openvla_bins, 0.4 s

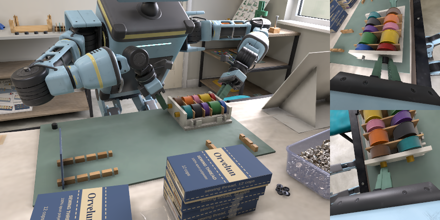R -4 -17 963, 44 72 54, 35 41 -84, 0. L 209 -43 1038, -57 80 -19, -33 0 95, 17. Base. Camera 454, 2 -90 -44

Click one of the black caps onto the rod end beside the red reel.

122 129 126 128 128 128 0 133 127 130 128 128 128 0 128 128 128
